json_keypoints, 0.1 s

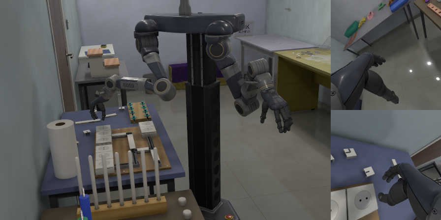R 274 -427 87, 0 0 -100, 8 -100 0, 38, tips 15 20 124, 24 73 126, 6 73 125, -10 40 66, -21 39 60. L 268 538 215, 0 0 -100, -50 -87 0, 96, tips 15 12 123, 21 -106 124, 4 -106 125, -13 -107 122, -28 -104 102. Base. Camera 1607 1015 772, -76 -56 -33, -58 81 -6
{"right": {"points": [274.5, -427.2, 206.5, 271.7, -398.6, 86.5, 276.5, -456.1, 86.6], "thumb": [14.8, 20.4, 124.3], "index": [23.5, 73.2, 125.7], "middle": [6.3, 73.0, 125.3], "ring": [-9.9, 40.1, 65.8], "little": [-21.1, 39.1, 59.7]}, "left": {"points": [267.7, 538.0, 335.4, 239.0, 487.9, 215.2, 296.5, 588.6, 215.5], "thumb": [15.1, 12.1, 123.1], "index": [21.1, -105.7, 124.2], "middle": [4.0, -106.2, 125.3], "ring": [-12.5, -106.9, 121.5], "little": [-28.1, -104.4, 102.2]}, "base": [0.0, 0.0, 0.000]}

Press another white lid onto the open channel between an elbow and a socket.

{"right": {"points": [235.9, -464.3, 206.5, 237.1, -436.1, 86.4, 234.6, -493.6, 86.6], "thumb": [14.8, 20.5, 124.3], "index": [23.5, 73.0, 125.7], "middle": [6.3, 73.5, 125.2], "ring": [-10.0, 40.1, 65.2], "little": [-21.6, 39.2, 59.2]}, "left": {"points": [267.7, 538.0, 335.2, 239.0, 487.9, 215.1, 296.5, 588.7, 215.4]}, "base": [0.0, 0.1, 0.000]}
